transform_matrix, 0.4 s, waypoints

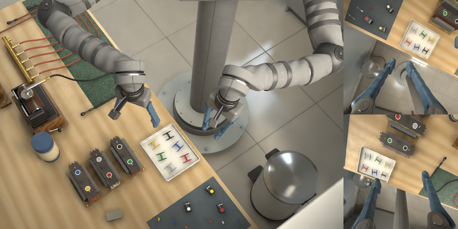R 483 -296 931, 0 0 -100, -38 -92 0, 124. L 536 -53 927, 12 -16 -98, -64 -77 5, 33. Camera 1076 -195 2090, -46 1 -89, 1 100 0
right matrix: 0.923 -0.385 0.000 0.483 -0.385 -0.923 -0.001 -0.296 0.000 0.001 -1.000 0.931; gripper: 0.124
left matrix: 0.759 -0.640 0.118 0.536 -0.621 -0.767 -0.163 -0.053 0.195 0.050 -0.980 0.927; gripper: 0.033

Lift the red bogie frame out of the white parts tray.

right matrix: 0.923 -0.385 0.000 0.483 -0.385 -0.923 0.000 -0.296 0.000 0.000 -1.000 0.931
left matrix: 0.539 -0.819 0.197 0.571 -0.747 -0.573 -0.338 -0.123 0.389 0.035 -0.920 0.887
